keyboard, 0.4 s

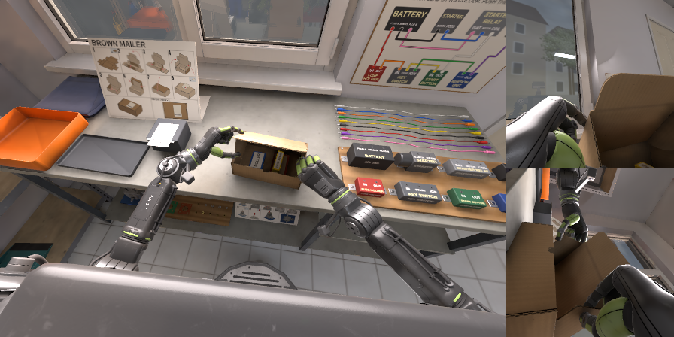R 155 473 350, -8 27 96, -85 -52 8, 0, tips 14 40 123, 17 53 124, 7 45 62, -10 43 56, -22 42 51. L -46 471 421, 87 42 27, -18 77 -61, 38, tips 15 -9 124, 15 -80 125, 6 -44 63, -10 -42 57, -22 -41 52. Base. Head 6 56. Camera 594, 0 83 56, 100 0 0

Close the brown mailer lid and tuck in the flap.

R> z6 thumb -2 -16 2 index -2 17 3 middle 0 -1 3 ring 0 -1 2 little 0 -1 1 L> x15 middle 0 -1 -1 ring -1 -1 0 little 0 -1 -1
